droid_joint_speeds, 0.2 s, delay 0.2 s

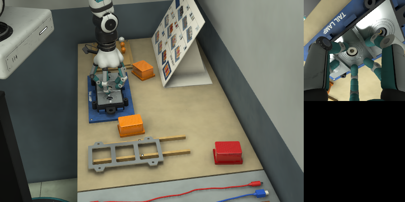R joints -48 44 126 3 10 25, 315 285 56, -1 0 -100, 94 35 -1, 45, tips 0 -33 145, 44 -12 146, 17 24 143, -17 23 143, -45 -12 146. Torso joints 858. Base. Camera 802 -985 901, -21 80 -57, 97 23 -3

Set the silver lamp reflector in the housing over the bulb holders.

[0.00, 0.09, -0.04, 0.02, -0.05, -0.02, 0.72, 0.000, 0.000, 0.000, 0.000, 0.000, 0.000, 0.000, 0.000, 0.000, 0.000, 0.000, 0.000, 0.000, 0.000, 0.000, 0.000, 0.000, 0.000, 0.00]
